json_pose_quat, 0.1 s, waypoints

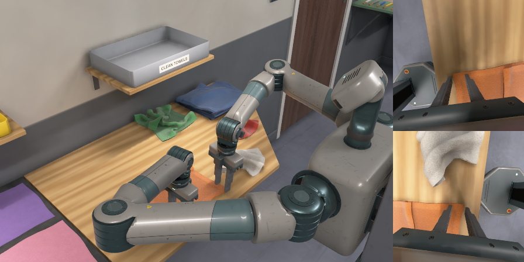R 477 24 28, 6 -1 -100, -99 8 -6, 40. L 482 253 26, 6 0 -100, 100 3 6, 40. Base. Camera -207 891 1015, 57 -60 -56, -73 -69 0
{"right": {"position": [0.477, 0.024, 0.028], "rotation": [0.020, -0.677, 0.735, -0.023], "gripper": 0.040}, "left": {"position": [0.482, 0.253, 0.026], "rotation": [0.018, 0.697, 0.717, 0.021], "gripper": 0.040}, "base": [0.000, 0.000, 0.000]}

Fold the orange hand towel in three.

{"right": {"position": [0.478, 0.023, 0.013], "rotation": [0.018, -0.678, 0.735, -0.021]}, "left": {"position": [0.483, 0.253, 0.012], "rotation": [0.016, 0.697, 0.716, 0.020]}}
